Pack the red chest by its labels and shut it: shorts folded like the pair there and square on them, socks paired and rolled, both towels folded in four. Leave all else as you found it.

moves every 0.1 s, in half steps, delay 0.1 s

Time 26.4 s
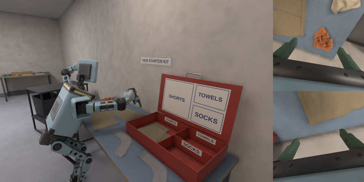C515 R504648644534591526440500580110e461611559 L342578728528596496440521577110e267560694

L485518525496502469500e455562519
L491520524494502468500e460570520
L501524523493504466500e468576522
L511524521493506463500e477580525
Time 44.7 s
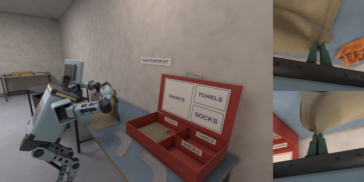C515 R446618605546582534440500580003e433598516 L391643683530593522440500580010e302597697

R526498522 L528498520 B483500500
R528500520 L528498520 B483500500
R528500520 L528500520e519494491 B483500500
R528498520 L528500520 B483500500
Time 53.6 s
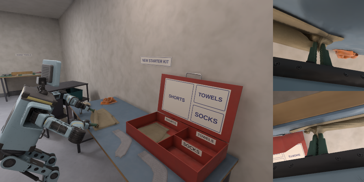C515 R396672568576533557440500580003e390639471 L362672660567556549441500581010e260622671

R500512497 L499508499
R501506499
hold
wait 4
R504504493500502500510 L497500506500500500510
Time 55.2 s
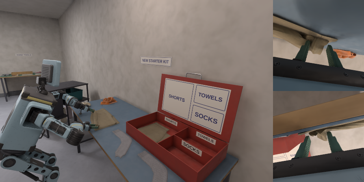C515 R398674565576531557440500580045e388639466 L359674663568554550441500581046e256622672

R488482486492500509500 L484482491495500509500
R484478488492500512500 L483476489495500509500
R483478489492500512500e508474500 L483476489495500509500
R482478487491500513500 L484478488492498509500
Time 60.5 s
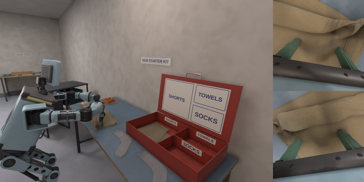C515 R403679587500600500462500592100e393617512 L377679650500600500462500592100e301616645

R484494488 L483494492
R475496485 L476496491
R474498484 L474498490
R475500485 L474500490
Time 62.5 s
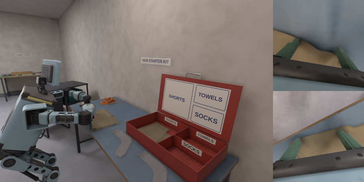C515 R378678571500600500462500592100e396617497 L351678639500600500462500592100e278613664

R483484489 L476484497
R490468493 L478468507
R494460497e501474499 L479460511
R496460496 L479460508
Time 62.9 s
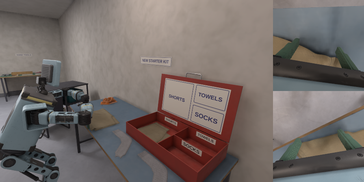C515 R374675569500600500462500592100e396616496 L345675639500600500462500592100e274611666

R494462495 L479462508e478476509
R496458496500498500493 L482460511500498500492e479476508
R502440504500494500500 L491448513500494500500e486470503
R508424512500488500492 L501436517500488500490e496466499
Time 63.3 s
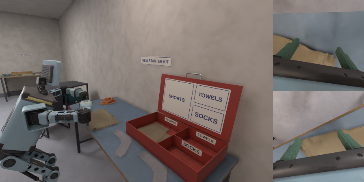C515 R373666568500600500461500592093e396611495 L341666640500600500461500592095e269606668

R511418515499484501500 L506434520499484501500
R511416515499484501493 L508434518499484501493
R511414515500484500500e494454516 L508432518500484500500
R509416514499484499492 L506432520501484501492
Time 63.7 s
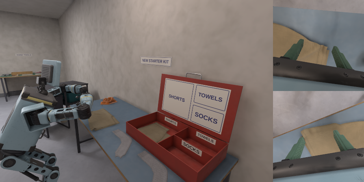C515 R375648571499600500452500588078e396602498 L342651644500600499452501588078e268599668

R511416515499484499500 L508432518500484500500
R511424515500486500500e488454516 L508440518500486500500
R506452508500492500500e490462505 L505462513500492500500
R501484501 L500488503
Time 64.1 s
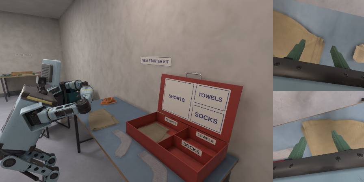C515 R377630574500600500442500581070e393592502 L343637649500600500442500581070e269593666

hold
hold
hold
hold
L500500500
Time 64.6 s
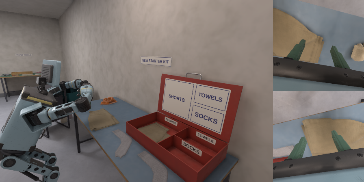C515 R377628574500600499441500580070e393590502 L343635649500600500441500581070e269592666

R501502499
hold
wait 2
B503501500
B514502500
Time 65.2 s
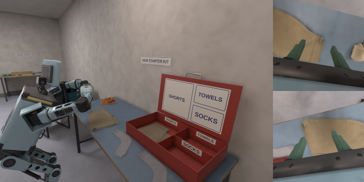C515 R377628574500600499441500581070e393590502 L343635649500600500441500581070e269592666

B528504500
B542506500
B551507500
B557508500
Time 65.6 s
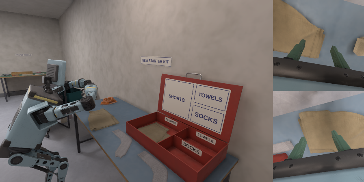C515 R385628582500600500441500580070e401590509 L351635656500600500441500581070e277592674

B557508500
B554508500
B546507500
B535505500
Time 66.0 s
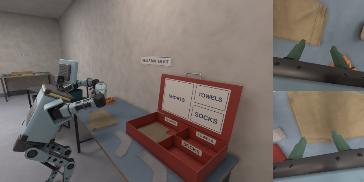C515 R405628602500600499441500581070e419590527 L372635677500600500441500581070e295592692

B522503500
hold
hold
hold
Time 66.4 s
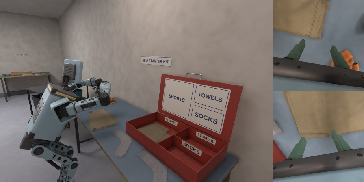C515 R411628608500600499441500581070e427590535 L377636683500600499441500581070e303592699

hold
hold
hold
hold
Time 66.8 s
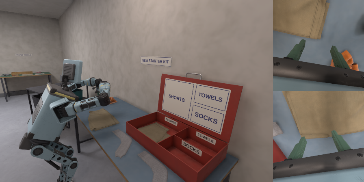C515 R411628607500600499441500581070e426590535 L377635682500600500441500581070e302592699

R494500503 L494498503500502500500
R480506525501500499500 L470490518500510500500
R464512548503500497500 L443480535500518500500
R454512561503500494500 L431474542500522500500
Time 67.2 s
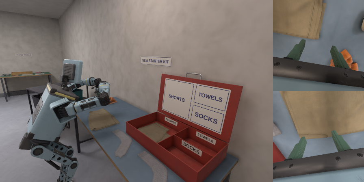C515 R408629611500600500441500581070e426590537 L373634684500600500445500584070e300593700

R454512561503500494497 L431472542500522500500
R454512558504500496500 L432474541500522500500
R456514557504500496500e477492558 L434474542500522500500e434494510
R456514560504500496500 L432474544501522501500
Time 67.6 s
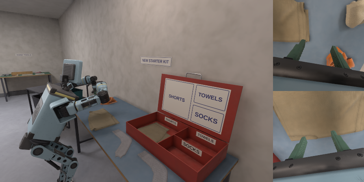C515 R399631622504600502441501581067e422590551 L359629693500600499458501591070e285593704

R454512558504500496500 L431474542501524501500
R454512558504500496500 L434476542500524500500
R456512560504500496500 L434474542500522500500
R456512560504500496500 L431474542501522501500
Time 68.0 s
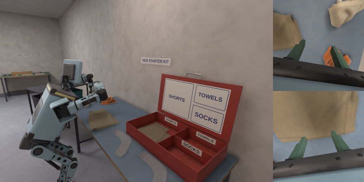C515 R387634637508600505441501581067e415589564 L342622703500600500477500597070e271593705

R454512558504500496497e460496553 L431474542501522501500
R454512558504500496500e455498554 L431474542500522500500
R457516558504500496500e455502551 L436476539500520500500e450498492
R468536558504500496500 L463486526500512500500
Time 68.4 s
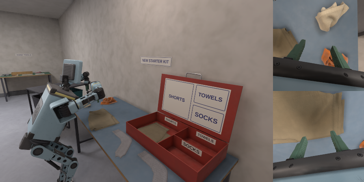C515 R378637649510599507441501581064e406589576 L328617711500600500492500600070e259595705

R480558557505498494500
R485568557505498494500 L503502500501500501500
R484564553504500496500 L501500499
R487540534
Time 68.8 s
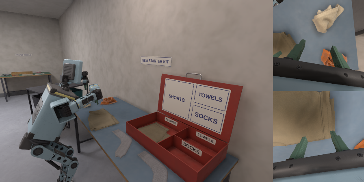C515 R372649663514598510441501580064e397595587 L324615714500600500498500600070e255595704

R496514513
R501500501503500500500
R501500499
hold
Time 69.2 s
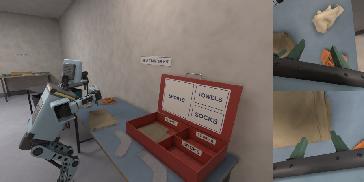C515 R371653666515598511441500581064e394598590 L323615714500600500497500600070e255595704

hold
B500502500
B500508500
B501516499
B503524499
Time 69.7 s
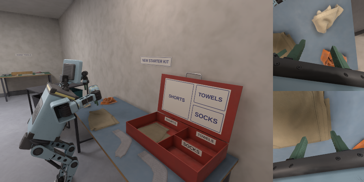C515 R371653666515598511441500581064e393598591 L323615714500600500497500600070e254595705

B503528499
B503529499
B503527498
B502522499
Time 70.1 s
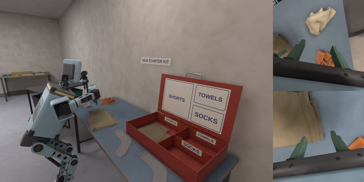C515 R365653677515598511441500581064e387598600 L317615725500600500498500600070e249595715

B501515499
hold
hold
hold
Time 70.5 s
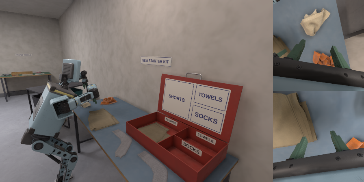C515 R361653683515598511441500581064e384598606 L314615732500600500498500600070e246595721

hold
hold
hold
hold
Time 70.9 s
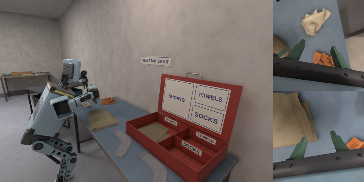C515 R362653682515598511441500581064e384598606 L314615731500600500498500600070e246595721

hold
R508522488497500500500
R516544477494500500500
R522552474494500500500
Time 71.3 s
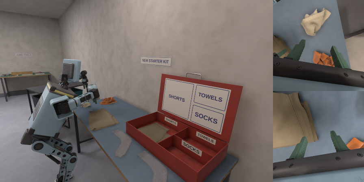C515 R362655681515598510441501581064e385599605 L314615731500600500498500600070e246595721

R522552474493500502500
R517552472493498502500
R517548475494498500500
R512538484e511512491
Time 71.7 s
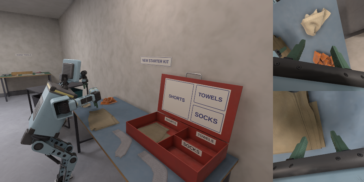C515 R367666675514599506441504581064e390605602 L314615731500600500498500600070e246595721

R505528494
R501522501
R500522503
R500524500
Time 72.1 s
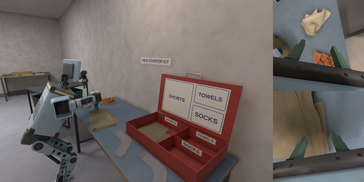C515 R368673673515599504441505580064e391608602 L314615731500600500498500600070e246595721

R500524500
R501522501
R501520501
R500514500
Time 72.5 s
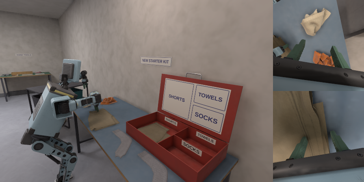C515 R368679673515599504441505580064e391611602 L314615731500600500498500600070e246595721

hold
hold
R501508499499500501493
R504508496499500501487
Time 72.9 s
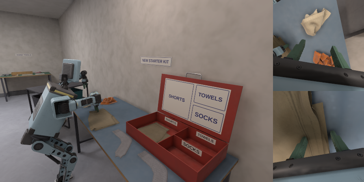C515 R368679674515599504441505580063e391612602 L314615731500600500498500600070e246595721

R505508494499500499500
R504508496499500499494
R505508494
R505508494500500500494
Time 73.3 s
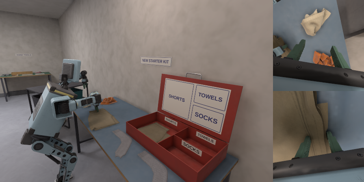C515 R369679673515599503441507580045e391612602 L314615731500600500498500600070e246595721

R507508493
R505508494500500500494
R505508494
R504508496500500500494
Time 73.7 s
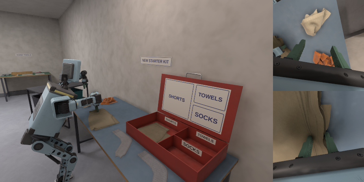C515 R370679671516599503441507580033e392612601 L314615731500600500498500600070e246595721

R504508493499500499500
R504508493499500499494
R507508493
R505508494499500501490
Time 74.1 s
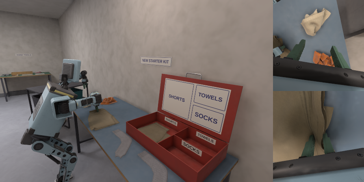C515 R371679670517599502441509580022e392611600 L314615731500600500498500600070e246595721

R505508491499500501490
R507508490500500500493
R507508493500500500493
hold
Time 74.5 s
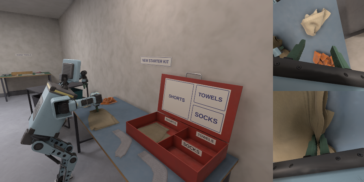C515 R372679669516599502441508580008e394611599 L314615731500600500498500600070e246595721

hold
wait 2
R505494491501500501500
R509478487503500503500e518480481
R511468488503500503500
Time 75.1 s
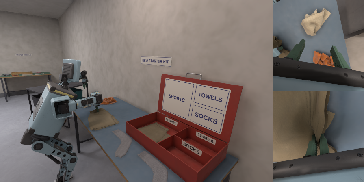C515 R372678668515599503441507580008e395611598 L314615731500600500498500600070e246595721

R507462490504500504500
R507462490504500504500
R507462490504500504500
R507464490504500504500
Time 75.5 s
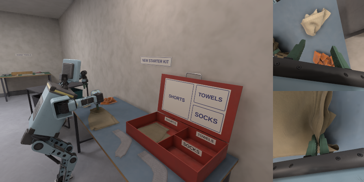C515 R374669666513599506441503580008e399606594 L314615731500600500498500600070e246594721

R507466490503500503500
R503478494
hold
hold
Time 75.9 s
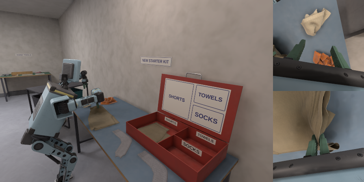C515 R375664664511599508440500580008e401603590 L314615731500600500498500600070e246594721

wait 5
R509486487504500501500
R519472474506500503500
R523464469506500505500
R521466471506500505500e525478455
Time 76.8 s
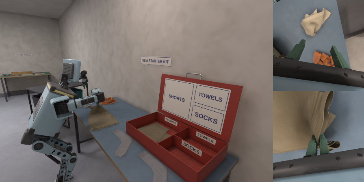C515 R377661661511599510441498580008e404602586 L314615731500600500498500600070e246594721

R521466471504500504500e521480460
R521466471504500504500e521486457
R521466471504500504500
R523468469504500504500
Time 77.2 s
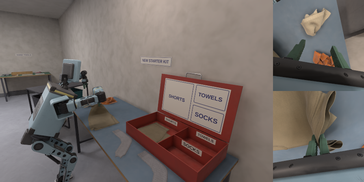C515 R382653655507599515441492580008e409599577 L314615731500600500498500600070e246595721

R528474461506500505500
R532478453507500507500
R535484450507500507500
R536484449507500507500
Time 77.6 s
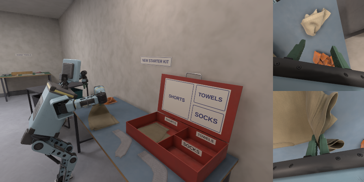C515 R388647646503598519441486580008e414598565 L314615731500600500498500600070e246594721

R535484450507500507500
R536482452510500507500
R536482452510500507500e508504426
R535484450507500507500e504502428
